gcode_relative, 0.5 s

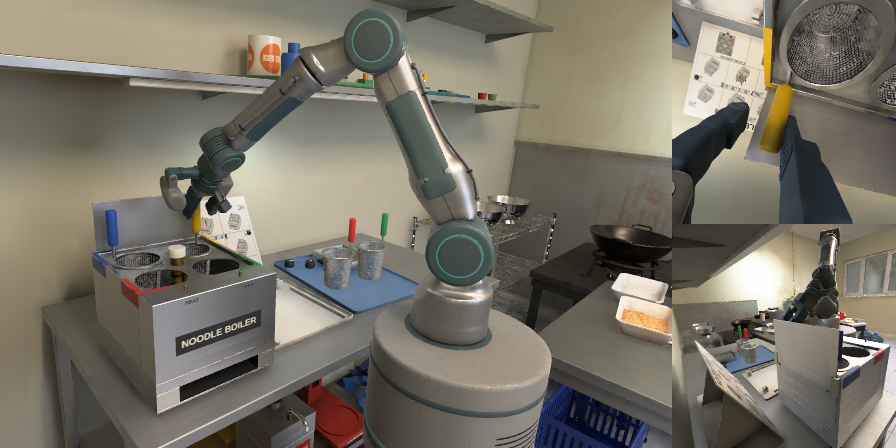R 562 383 310, 71 11 -69, -17 99 -1, 44. Base. Camera -539 642 602, 82 -51 -27, -51 -86 6

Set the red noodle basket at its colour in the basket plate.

G91 G1 X-3.8 Y7.3 Z6.1
